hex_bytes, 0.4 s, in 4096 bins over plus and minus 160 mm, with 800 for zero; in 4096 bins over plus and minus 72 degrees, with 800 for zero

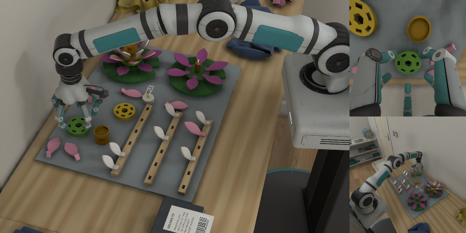R -263 1182 1178, 1 100 1, -95 1 -31, 84, tips 0 -50 147, 48 -16 147, 30 41 147, -29 40 147, -48 -16 147. Base. Camera 1246, 2 71 71, 100 -3 0

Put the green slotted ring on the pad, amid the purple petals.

80A80A82280080080076C800800800800800800800800800800800800800800800800800800
